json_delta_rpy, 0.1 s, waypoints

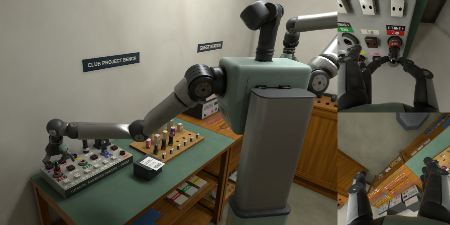R 416 -338 501, 0 0 -100, 0 100 0, 126, tips 0 -75 145, 23 74 147, 0 74 147, -23 74 147. L 249 872 131, 27 19 -94, -64 77 -3, 22, tips 0 21 144, 23 -78 145, 0 -19 146, -23 -77 145. Base. Camera -843 501 845, 91 -14 -38, -14 -99 4

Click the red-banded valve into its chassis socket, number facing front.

{"right": {"position": {"x": 0.1, "y": -0.2, "z": -0.1}, "rotation": {"roll": 0.0, "pitch": -0.1, "yaw": 0.0}}, "left": {"position": {"x": 0.1, "y": -0.4, "z": -12.8}, "rotation": {"roll": 0.0, "pitch": -0.8, "yaw": 0.5}, "grip": 0.05, "thumb": {"thumb_x": 0.0, "thumb_y": -16.8, "thumb_z": -6.5}, "index": {"index_x": 0.0, "index_y": 0.9, "index_z": 0.0}, "middle": {"middle_x": 0.0, "middle_y": 27.1, "middle_z": -12.3}, "ring": {"ring_x": 0.0, "ring_y": 0.5, "ring_z": 0.3}}, "base": {"forward": 0.0, "left": -0.1, "turn_left": 0.0}}
